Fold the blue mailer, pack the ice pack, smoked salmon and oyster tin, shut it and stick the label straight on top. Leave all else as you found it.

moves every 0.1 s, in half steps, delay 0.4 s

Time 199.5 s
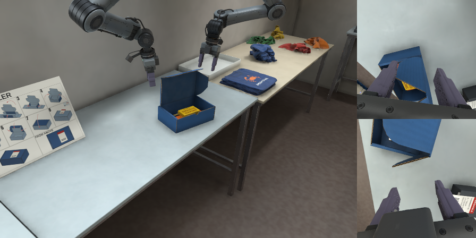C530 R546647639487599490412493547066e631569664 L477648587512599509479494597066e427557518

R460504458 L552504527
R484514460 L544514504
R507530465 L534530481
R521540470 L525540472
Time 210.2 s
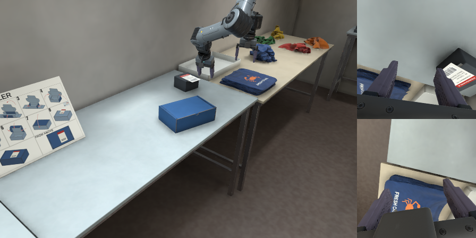C530 R609648685500600500403500522094e613589773 L550665662517594531411502545066e568571578

L477520556519514556500
L477518554516514560500
L477518554512512559500
L477516550509510557500
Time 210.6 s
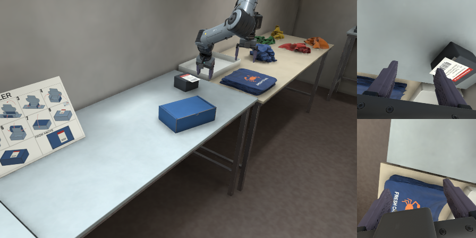C530 R609648685500600500403500522094e614589773 L548668667504593537414484548066e572571577

L480514544507508553500
L488508525505504535500
hold
L498498500
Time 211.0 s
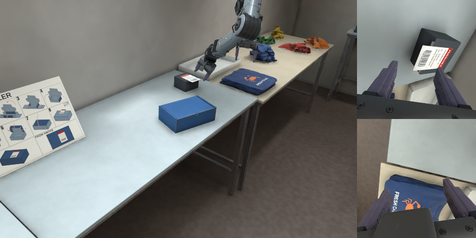C530 R609648685500600500403500522094e614589773 L543672679470582549435445552067e581576581

hold
hold
hold
hold
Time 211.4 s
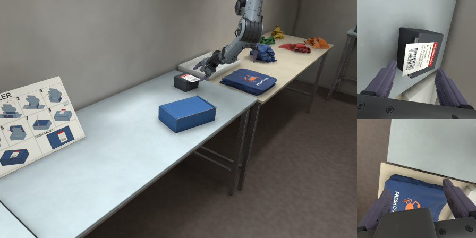C530 R609648685500600500403500522094e614589773 L540674685453571553453429552070e585581587

L493514511500498500500
L486528521500496500500
L481532526
L482530520
